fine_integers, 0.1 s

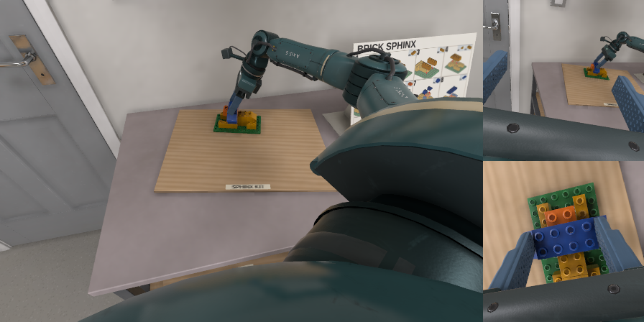R 568 -474 88, 34 30 -89, 67 -74 0, 63. L 310 242 435, 65 -76 -7, -76 -65 -5, 110. Base. Head -44 47. Camera 87 -55 493, 50 -47 -73, -69 -72 0
56755,-47377,8847,-27151,-10415,-6456,6271,30982,24176,43497,17700,-8655,16871,11000,0,0,0,-7622,8129

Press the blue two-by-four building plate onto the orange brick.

56754,-47377,8847,-27152,-10415,-6455,7471,31001,24165,43492,17704,-8654,16871,11000,-18,10,-3,-7610,8123
